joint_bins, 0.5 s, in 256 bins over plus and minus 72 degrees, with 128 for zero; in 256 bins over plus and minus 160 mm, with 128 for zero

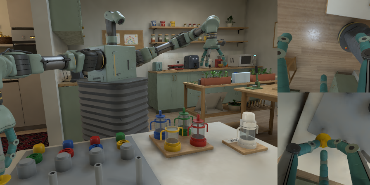R joints 67 85 -65 59 -128 110 66, 339 -727 138, -1 0 -100, 61 79 0, 19, tips 0 -18 146, 15 9 146, -15 9 146. L joints 117 47 -100 81 -119 128 -102, 526 338 337, 0 0 -100, 0 -100 0, 142, tips 0 82 147, 71 -41 147, -71 -41 147. Torso joints 323. Base. Camera 858 -842 373, -60 78 -17, 80 60 -4

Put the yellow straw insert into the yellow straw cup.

124 128 128 127 132 123 130 35 128 128 128 128 128 128 128 128 128 128 128 128 128 128 128 128 255 128 128 128 128 128 128 128 128 128 128 128 128 128
